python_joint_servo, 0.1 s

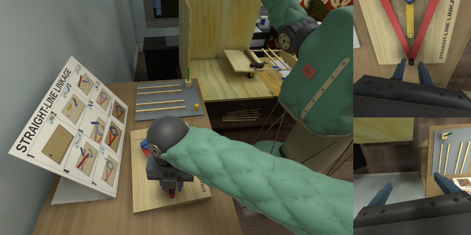R joints -18 125 26 100 124 -88 23, 685 -510 321, 0 0 -100, 0 100 0, 110. L joints 110 45 -111 100 -78 82 -57, 804 237 77, 0 1 -100, -95 32 0, 32. Torso joints 477. Camera 845 467 576, -17 -69 -71, -97 26 -1
right.servo_j([-0.309, 2.189, 0.455, 1.737, 2.159, -1.540, 0.396])
right.gripper.move(0.110)
left.servo_j([1.926, 0.783, -1.934, 1.744, -1.358, 1.429, -0.991])
left.gripper.move(0.032)
torso.move(0.477)

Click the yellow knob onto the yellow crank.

right.servo_j([-0.308, 2.189, 0.455, 1.736, 2.159, -1.541, 0.396])
left.servo_j([1.964, 0.753, -1.925, 1.780, -1.324, 1.444, -0.927])
torso.move(0.476)
